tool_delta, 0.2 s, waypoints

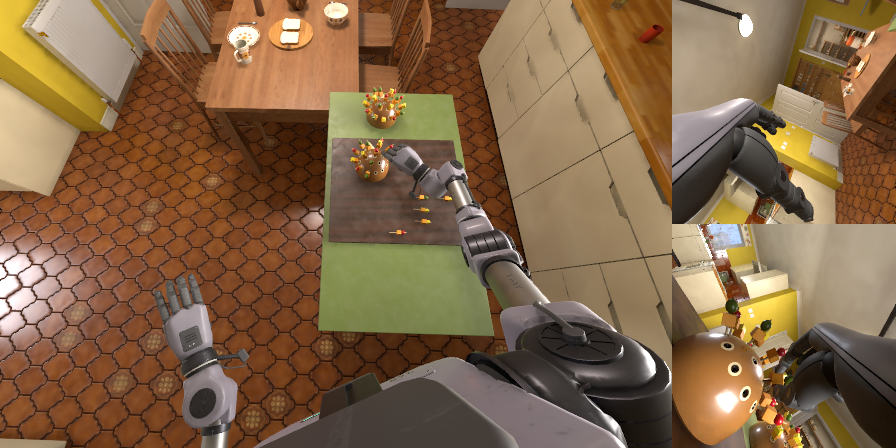R 198 733 527, -38 49 78, -72 -69 8, 3, tips 13 35 124, 22 61 126, 5 45 63, -12 43 56, -28 40 51. L -355 580 -4, -63 61 49, -1 62 -78, 96, tips 15 12 123, 26 -105 124, 5 -106 125, -16 -106 122, -40 -102 103. Base. Camera 840, 0 95 31, 100 0 0

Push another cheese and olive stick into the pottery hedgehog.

R498500497500500500501t501498500i500501499m500500500r500500500l500499501 L500500500m500500500 B500500500
